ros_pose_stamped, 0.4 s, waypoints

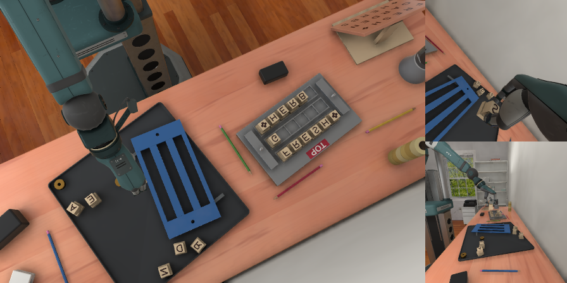R 64 577 997, 8 2 -100, -9 100 1, 14, tips 15 25 125, 15 63 125, 7 43 73. Base. Camera -44 767 1849, -10 -22 -97, -90 44 0
pose: {position: {x: 0.0638, y: 0.5768, z: 0.9972}, orientation: {x: -0.043, y: 0.998, z: 0.007, w: 0.042}}
gripper: {position: 0.0137}
thumb: {thumb_x: 0.0151, thumb_y: 0.0247, thumb_z: 0.1246}
index: {index_x: 0.0151, index_y: 0.0635, index_z: 0.1253}
middle: {middle_x: 0.0067, middle_y: 0.0433, middle_z: 0.0729}
base: {forward: 0.0000, left: 0.0000, turn_left: 0.000}

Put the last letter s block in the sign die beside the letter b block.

pose: {position: {x: 0.0638, y: 0.5761, z: 0.9962}, orientation: {x: -0.040, y: 0.998, z: 0.008, w: 0.039}}
gripper: {position: 0.0117}
thumb: {thumb_x: 0.0154, thumb_y: 0.0263, thumb_z: 0.1243}
index: {index_x: 0.0151, index_y: 0.0622, index_z: 0.1250}
middle: {middle_x: 0.0067, middle_y: 0.0432, middle_z: 0.0727}
base: {forward: -0.1176, left: 0.0000, turn_left: 0.000}
